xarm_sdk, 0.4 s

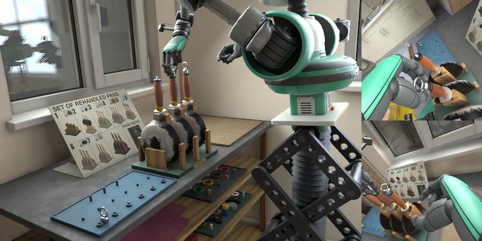R 389 -183 383, 1 88 -47, 100 -2 0, 21, tips 14 22 125, 15 72 126, 6 43 74, -10 40 66, -22 39 59. L 469 106 360, 0 -2 -100, 8 -100 2, 14, tips 15 -33 124, 24 -62 125, 6 -61 125, -10 -40 60, -21 -40 55. Base. Camera -275 1145 490, 55 -80 -25, -83 -56 -6
right.set_servo_cartesian([389.3, -182.7, 383.2, 179.8, -61.7, 89.3])
right.set_gripper_position(185)
right.move_thumb(14.3, 21.6, 124.9)
right.move_index(15.5, 71.8, 125.9)
right.move_middle(6.2, 43.2, 73.7)
right.move_ring(-9.8, 40.3, 65.7)
right.move_little(-21.5, 38.8, 59.2)
left.set_servo_cartesian([469.5, 106.3, 360.0, 179.0, 0.2, 4.7])
left.set_gripper_position(122)
left.move_thumb(15.0, -32.6, 123.6)
left.move_index(23.6, -61.7, 124.7)
left.move_middle(5.5, -60.9, 124.8)
left.move_ring(-9.8, -40.4, 60.2)
left.move_little(-21.2, -39.6, 54.9)
base.move(0.0, 0.0, 0.0)

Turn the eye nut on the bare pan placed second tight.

right.set_servo_cartesian([389.4, -182.6, 383.3, 179.8, -61.7, 89.3])
right.move_thumb(14.5, 21.8, 124.9)
right.move_index(15.4, 71.6, 125.8)
right.move_middle(6.1, 43.3, 73.9)
right.move_ring(-9.9, 40.0, 65.5)
right.move_little(-21.4, 39.6, 59.0)
left.set_servo_cartesian([469.6, 107.4, 359.7, 179.0, -0.3, -7.4])
left.set_gripper_position(4)
left.move_thumb(17.0, -49.6, 117.6)
left.move_index(22.6, -53.4, 121.9)
left.move_middle(5.5, -51.9, 121.8)
left.move_ring(-9.8, -41.4, 57.2)
left.move_little(-21.4, -40.9, 52.2)
